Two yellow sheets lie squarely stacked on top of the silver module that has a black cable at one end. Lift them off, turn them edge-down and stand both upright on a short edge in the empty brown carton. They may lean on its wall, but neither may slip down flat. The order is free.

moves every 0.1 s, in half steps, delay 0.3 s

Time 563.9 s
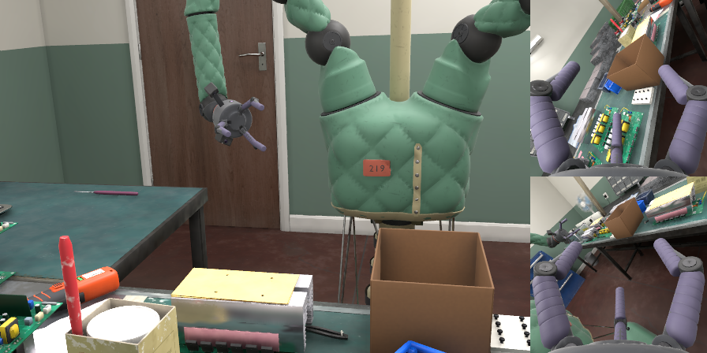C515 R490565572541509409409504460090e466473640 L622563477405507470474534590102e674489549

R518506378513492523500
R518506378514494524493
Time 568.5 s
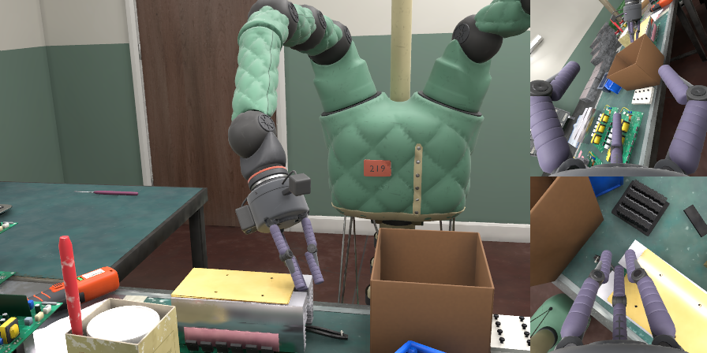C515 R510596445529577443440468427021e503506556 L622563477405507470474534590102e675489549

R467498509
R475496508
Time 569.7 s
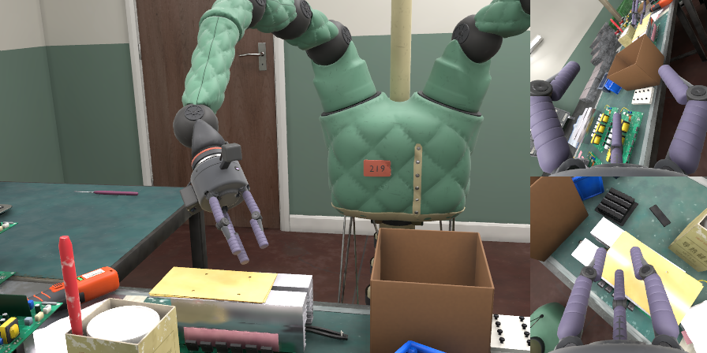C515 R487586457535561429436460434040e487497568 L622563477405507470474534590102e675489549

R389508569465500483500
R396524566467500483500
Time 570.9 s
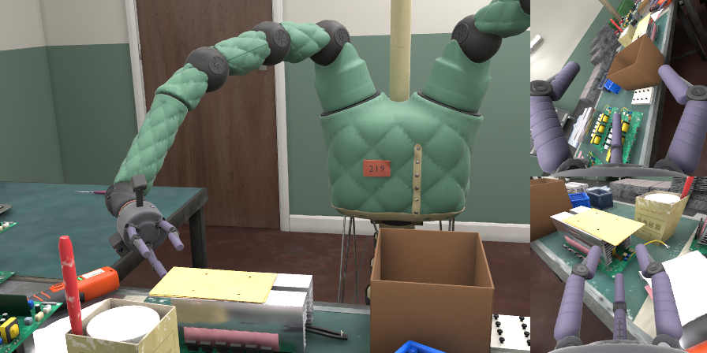C515 R453599479545514412426450455051e466531584 L622563477405507470474534590102e675489549

R513498476491500495500
R524498453485500492500
R533500435481500489500
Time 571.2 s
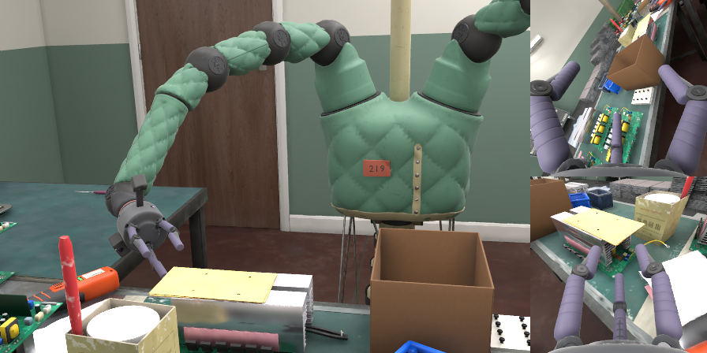C515 R453599479545514412426450455051e466531584 L622563477405507470474534590102e675489549

R533498431482500491483
R530498443
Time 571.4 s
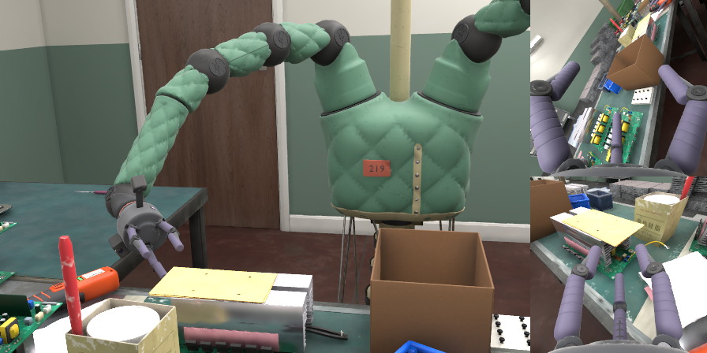C515 R453599478545512411426450456051e467533584 L622563477405507470474534590102e675489549

R523496460
R513494480497502499500
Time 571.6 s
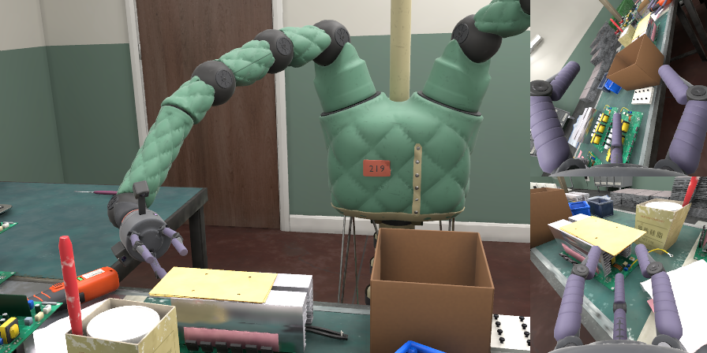C515 R456599472545506411424450458051e471541581 L622563477405507469474534590102e675489549

hold
hold
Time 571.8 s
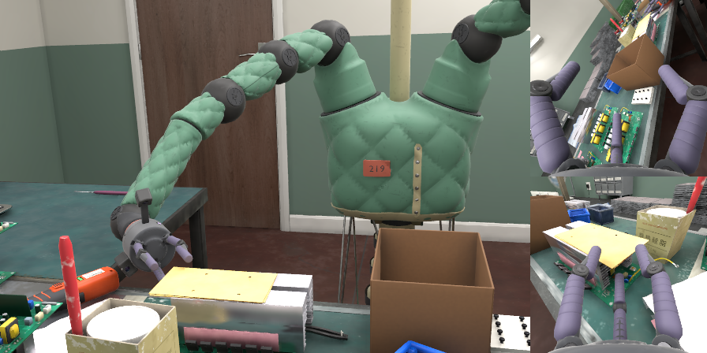C515 R459600466546501411423450460051e476549578 L622563477405507470474534590102e675489549

R502496504500500500466
R502496504
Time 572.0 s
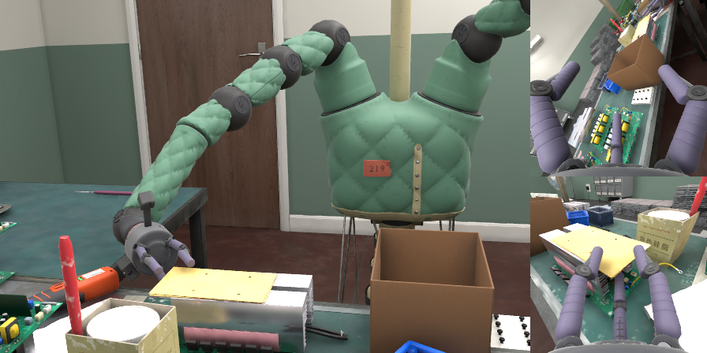C515 R460600463545500411423450460034e478553577 L622563477405507470474534590102e675489549

hold
hold
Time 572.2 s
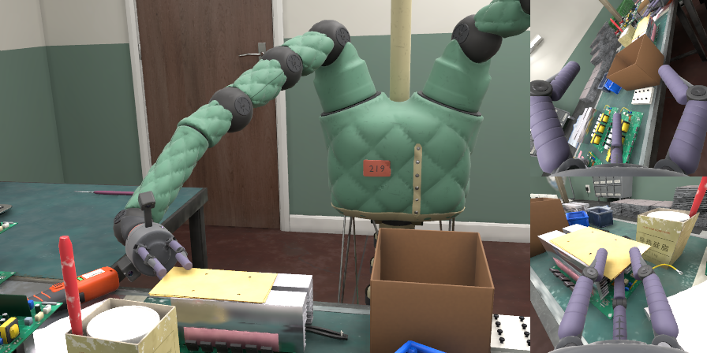C515 R460600463545500411423450461032e479553577 L622563477405507470474534590102e675489549

R502496504
R504480503500500504500
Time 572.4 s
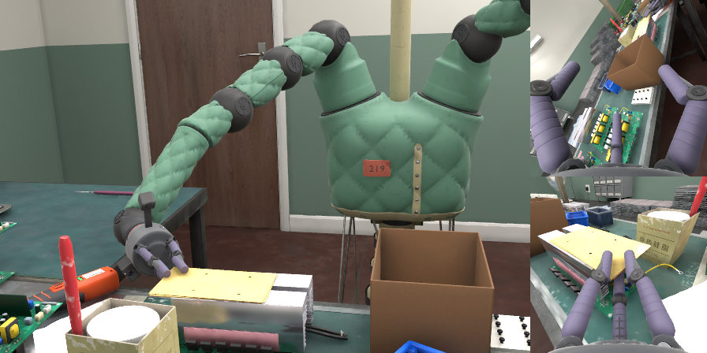C515 R460599463545500411423450461011e479553577 L622563477405507470474534590102e675489549

R504460505502500508500
R510430502503500514500
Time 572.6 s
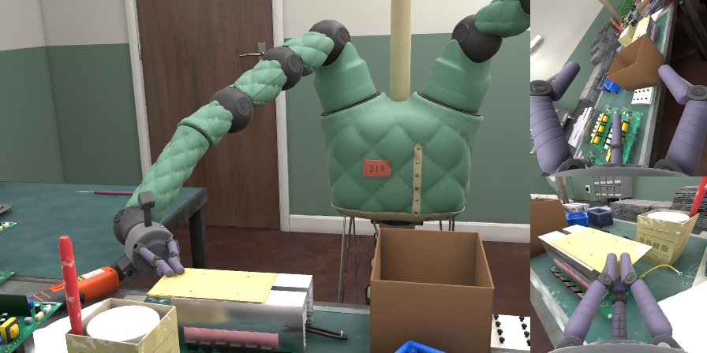C515 R460599463545500411423450461006e479553576 L622563477405507470474534590102e675489549

R515412504505500520500
R523408502505500524500
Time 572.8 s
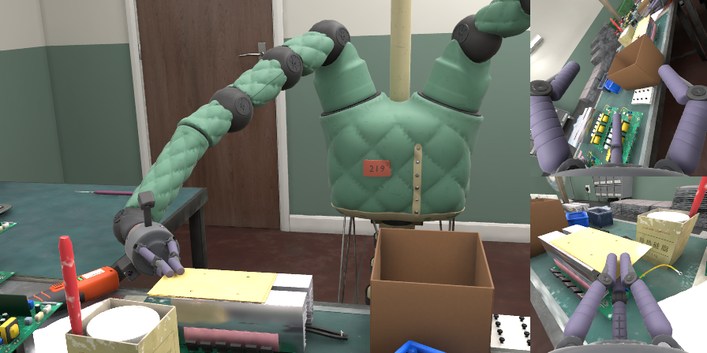C515 R460599463545501411423450461006e478552576 L622563477405507470474534590102e675489549

R528416502505500524500e489370501
R523442502504498518500
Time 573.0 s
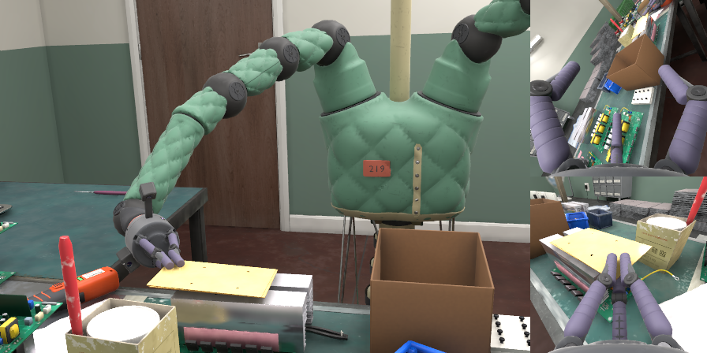C515 R461594463545503411425447461006e475541576 L622563477405507470474534590102e675489549

R512468501
hold
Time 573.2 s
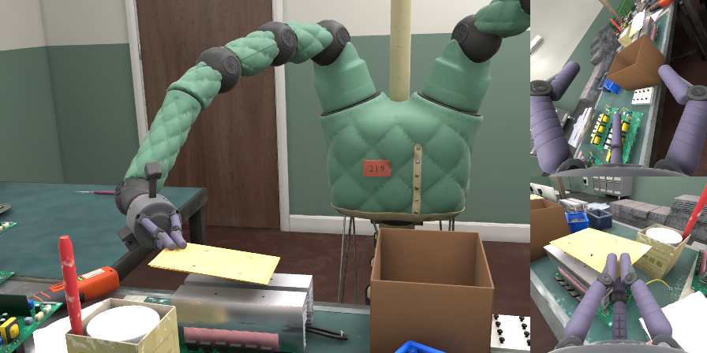C515 R463584463544509410430441460006e472522577 L622563477405507470474534590102e675489549

hold
hold
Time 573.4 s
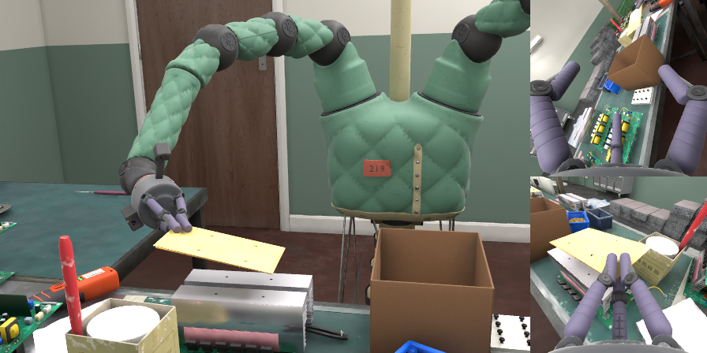C515 R465580463543512411432438459006e472517577 L622563477405507470474534590102e675489549

R502494504
hold
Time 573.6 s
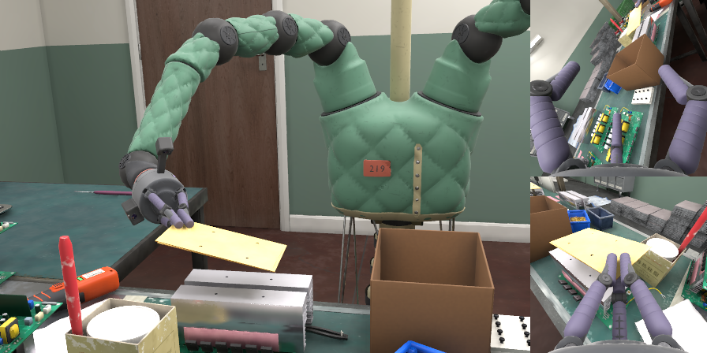C515 R465579463544513411434438458006e472516577 L622563477405507470474534590102e675489549

R505488502501500502500
R515472499503500510500
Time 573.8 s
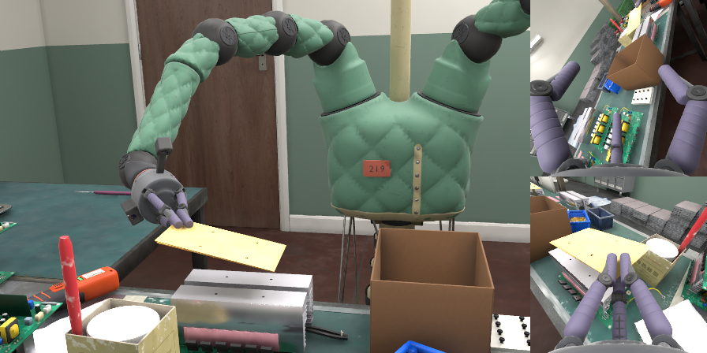C515 R465579463544513411434438458006e472516577 L622563477405507470474534590102e675489549

R530452497503500521500
R549432496507500532500
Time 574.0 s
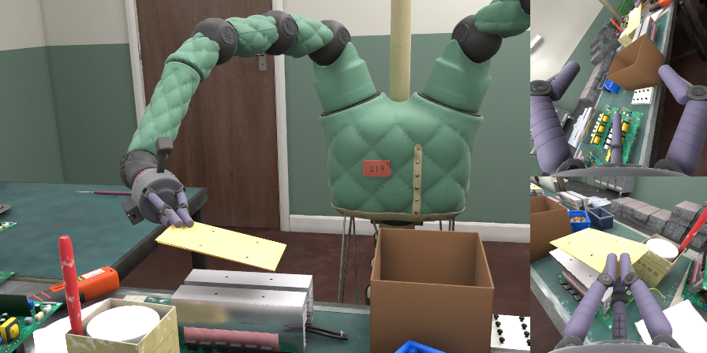C515 R465579463544513411434438458006e472515577 L622563477405507470474534590102e675489549

R564422495509500538500
R577420494511500541500
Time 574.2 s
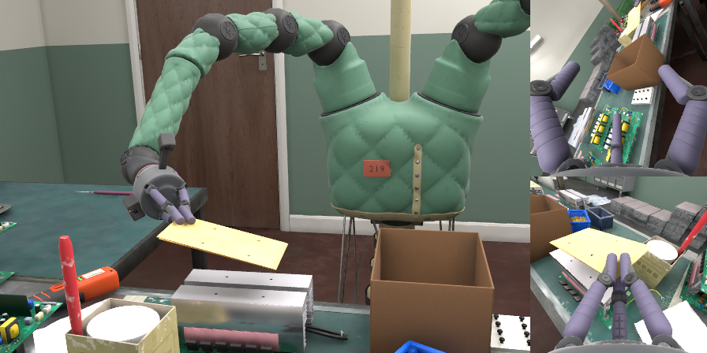C515 R467577463543515411436436458006e472513577 L622563477405507470474534590102e675489549

R583424493512500543500
R589430490510500544500
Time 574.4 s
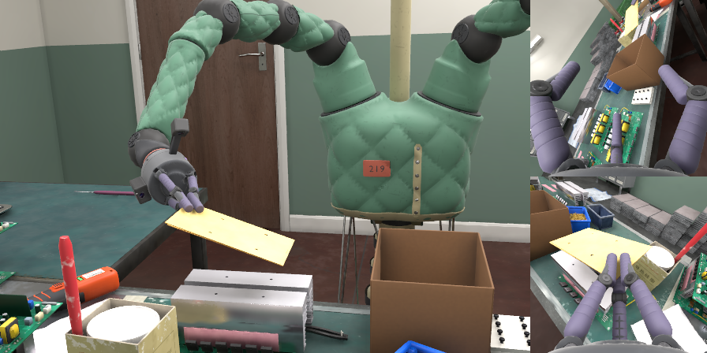C515 R471571462541521411443430457006e474505577 L622563477405507470474534590102e675489549

R590434489510500544500
R595440489511500541500
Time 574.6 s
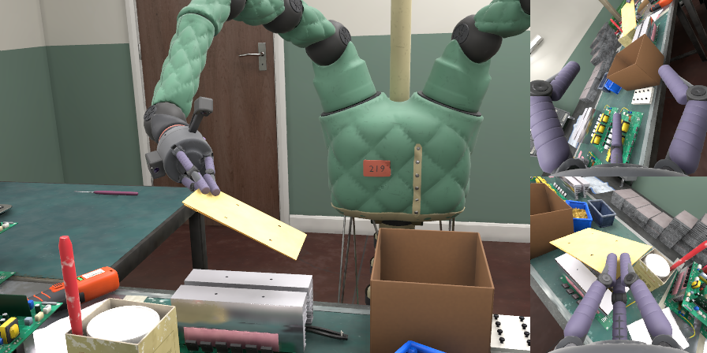C515 R480563461536532412454424454006e480488579 L622563477405507470474534590102e675489549

R597444489511500541500
R601450489511500541500
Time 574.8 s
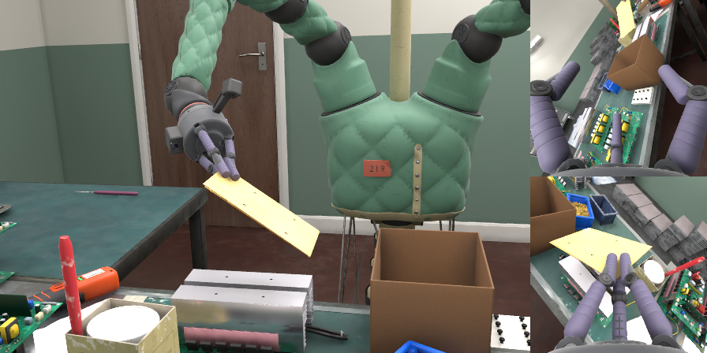C515 R488557460531539413465420451006e486479580 L622563477405507470474534590102e675489549

R602454486509500542500
R607460486510500544500
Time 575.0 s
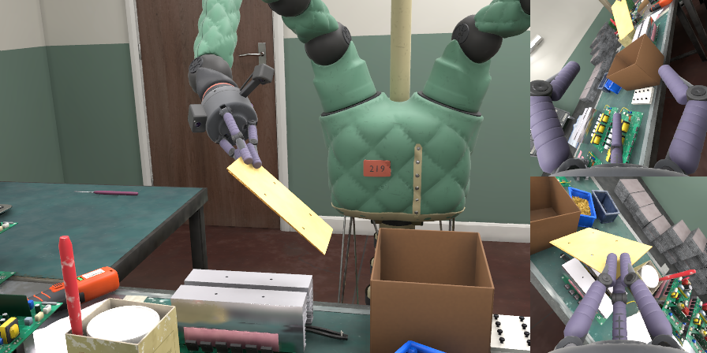C515 R494553459527544415473418449006e489475580 L622563477405507470474534590102e675489549

R608466485510500544500
R611472486509500542500
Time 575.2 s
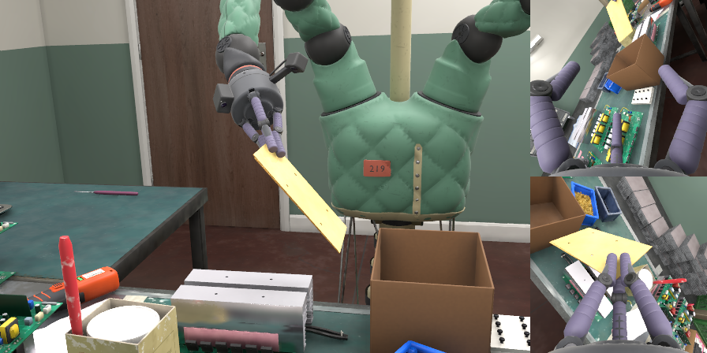C515 R503549457521550416484417446006e495469581 L622563477405507470474534590102e675489549

R607478488508500540500
R601486489509500538500
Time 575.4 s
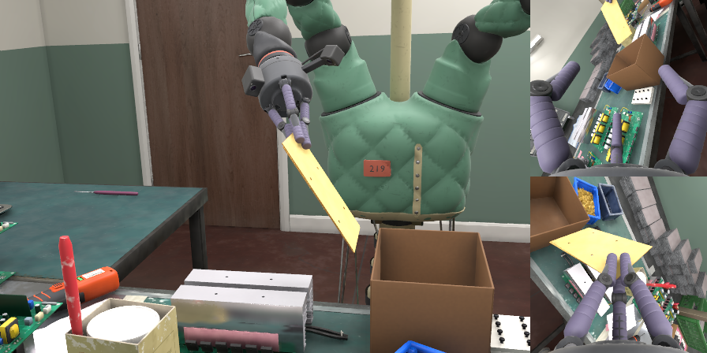C515 R515545455511557418499418443006e506465581 L622563477405507470474534590102e675489549

R588490489508502534500
R569498491506502526500
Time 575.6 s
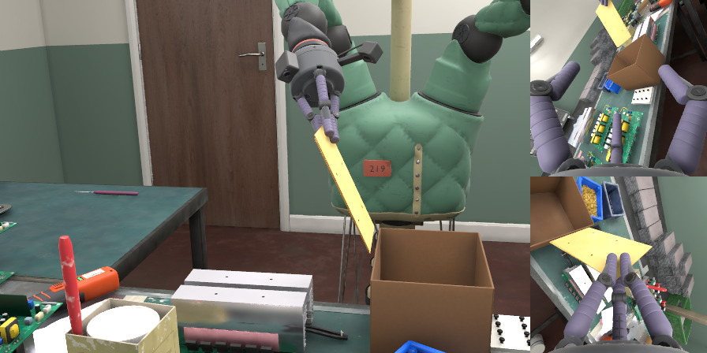C515 R525543454504560420509420440006e514467580 L622563477405507470474534590102e675489549

R548498494502500519500
R524498499
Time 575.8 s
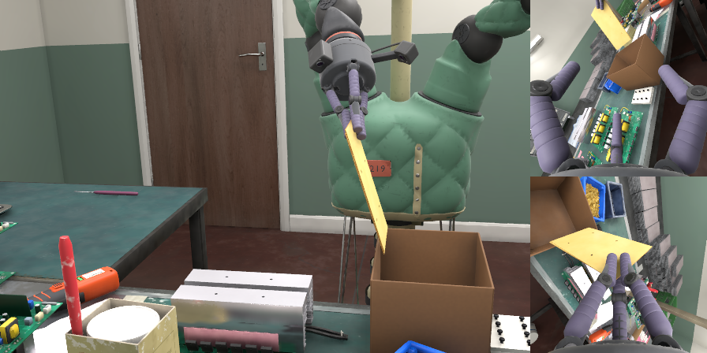C515 R532543453498562422516423438006e518467580 L622563477405507470474534590102e675489549

hold
R499496503500500500500
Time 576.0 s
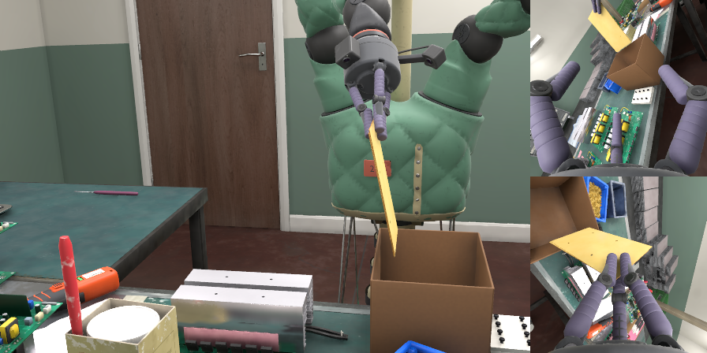C515 R539543451492563423523426437006e525468577 L622563477405507470474534590102e674489549

R499496503
hold
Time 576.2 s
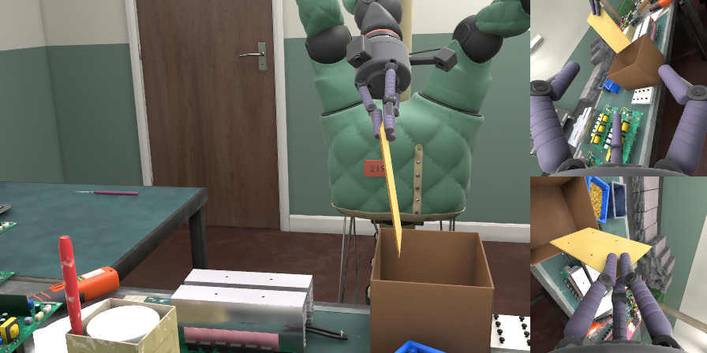C515 R540543451491563423524426437006e526468576 L622563477405507470474534590102e674489549

R500502504
R497518504
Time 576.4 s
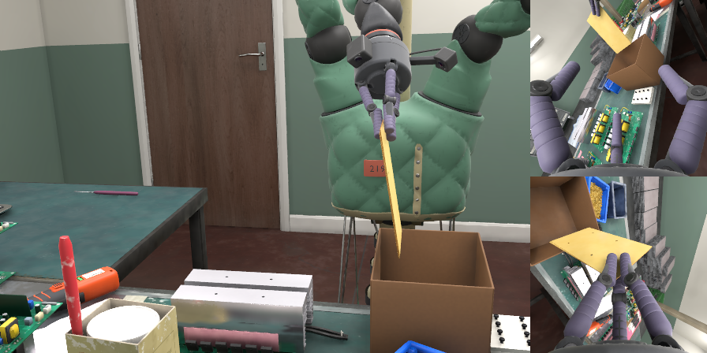C515 R540543451491563423524426437006e526468576 L622563477405507470474534590102e674489549

R497542504
R497574504500500500500
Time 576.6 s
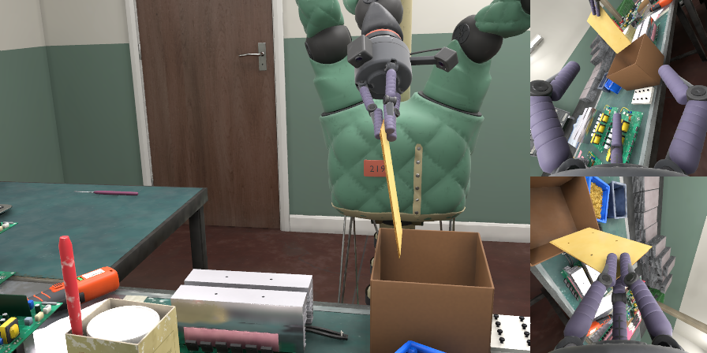C515 R541543451491563423524427437006e526468576 L622563477405507470474534590102e675489549

R497600504e508574480
R497612504e511590481
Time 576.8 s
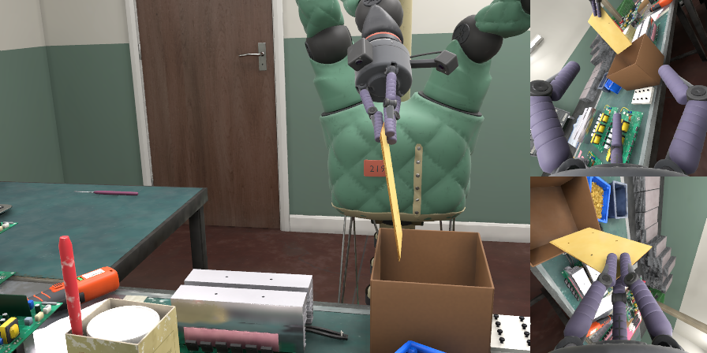C515 R540545451491563423524426437006e526469576 L622563477405507470474534590102e675489549

R497612504
R498602505
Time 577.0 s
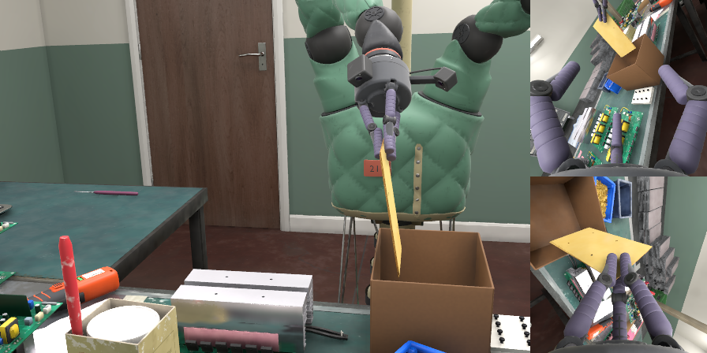C515 R540555451491564423524427436006e527476574 L622563477405507470474534590102e674489549

R498586505
R500562504
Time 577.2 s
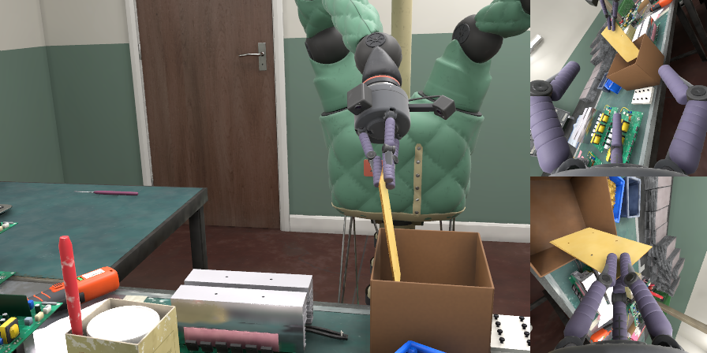C515 R540566451491564423524427436006e528484573 L622563477405507470474534590102e674489549

R500544504
R497526504
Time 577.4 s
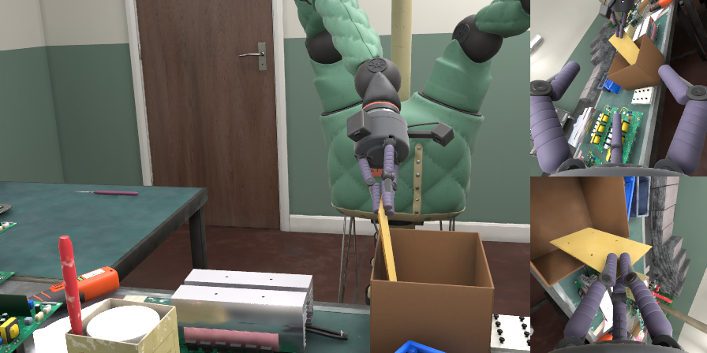C515 R540572451491564423524427436006e528487572 L622563477405507470474534590102e674489549

R497516504
hold
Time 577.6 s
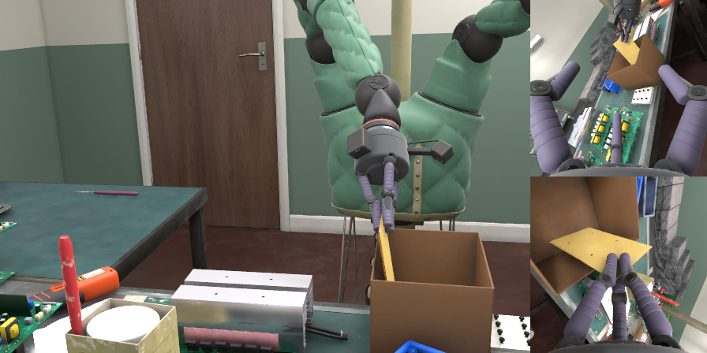C515 R540578451491564423524427436006e529492572 L622563477405507470474534590102e674489549

hold
R499504503503500501514
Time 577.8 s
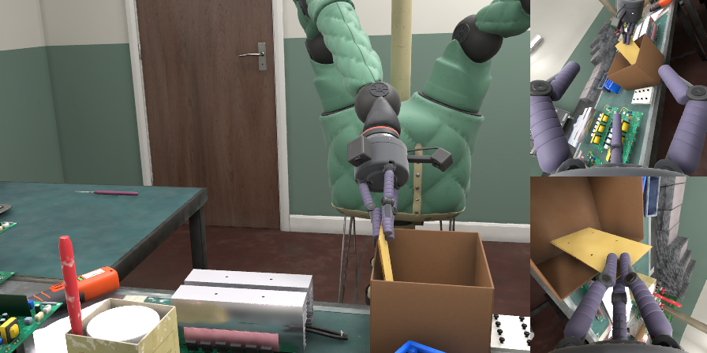C515 R540580451491563423524426437006e529495571 L622563477405507470474534590102e674489549

R500502504
R500498504503500501533
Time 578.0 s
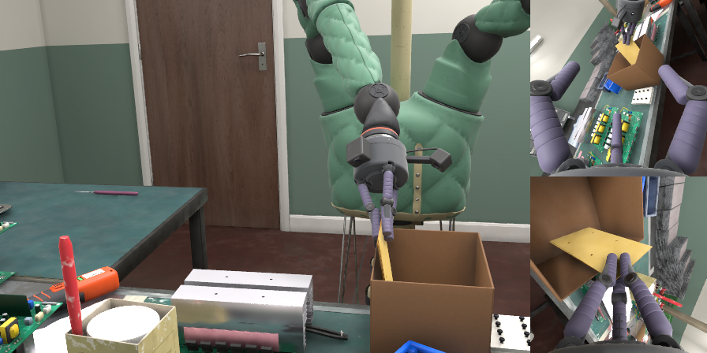C515 R540580451491563423524426437006e529496572 L622563477405507470474534590102e674489549

R500498504
hold
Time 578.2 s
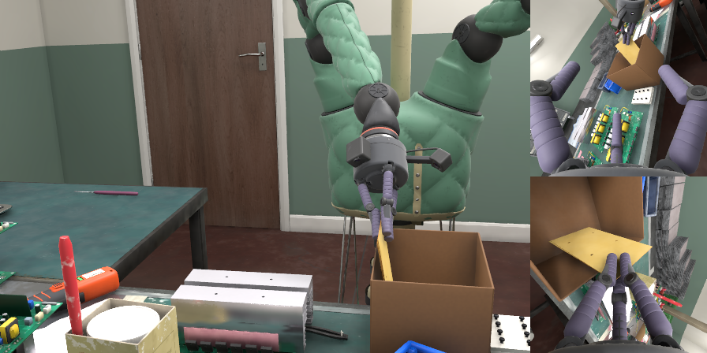C515 R540580451491563423524426437006e529495571 L622563477405507470474534590102e674489549

hold
R501494506
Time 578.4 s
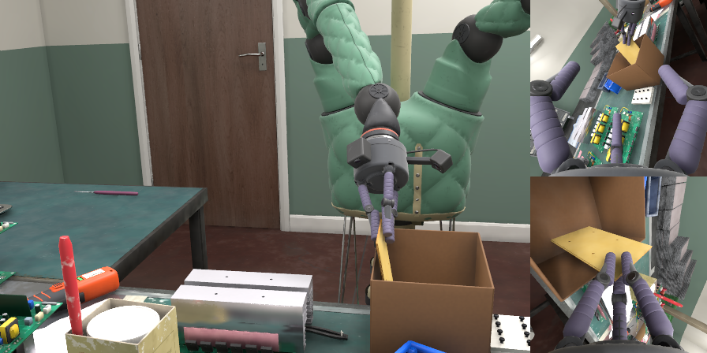C515 R540581451491564423524427436016e529495571 L622563477405507470474534590102e674489549

R501484515
R501470530500500500512
